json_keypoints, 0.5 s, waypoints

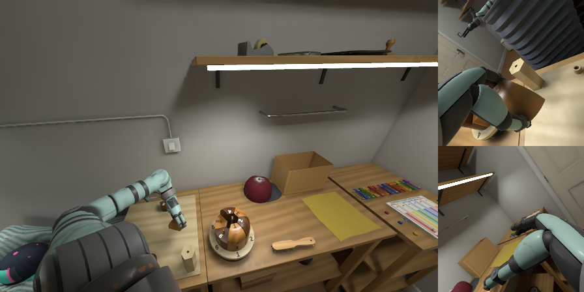R 319 -272 1076, 49 87 -2, 87 -49 6, 81, tips 13 -10 103, 18 89 104, 3 90 105. L 203 487 939, 0 -12 -99, -3 99 -12, 50, tips 13 -8 105, 17 -70 105, 3 -71 105. Base. Head 46 28. Camera 62 68 1538, 60 64 -48, 72 -69 -1
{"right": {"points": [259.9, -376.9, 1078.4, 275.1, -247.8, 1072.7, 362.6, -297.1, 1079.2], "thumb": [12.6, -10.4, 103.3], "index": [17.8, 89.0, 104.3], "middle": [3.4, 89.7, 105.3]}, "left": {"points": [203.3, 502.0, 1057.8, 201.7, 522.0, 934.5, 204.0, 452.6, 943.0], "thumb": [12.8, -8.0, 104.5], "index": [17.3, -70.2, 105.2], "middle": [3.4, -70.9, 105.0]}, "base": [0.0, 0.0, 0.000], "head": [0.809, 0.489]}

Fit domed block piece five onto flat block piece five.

{"right": {"points": [260.8, -377.5, 1077.9, 276.0, -248.4, 1072.3, 363.5, -297.6, 1078.7], "thumb": [12.6, -10.3, 103.3]}, "left": {"points": [346.8, 389.1, 1120.1, 339.2, 401.3, 997.8, 365.8, 353.0, 1003.9], "thumb": [13.9, -31.4, 100.6], "index": [16.9, -55.8, 103.4], "middle": [3.7, -62.5, 104.1]}, "base": [-0.2, 0.1, 0.000], "head": [0.808, 0.488]}
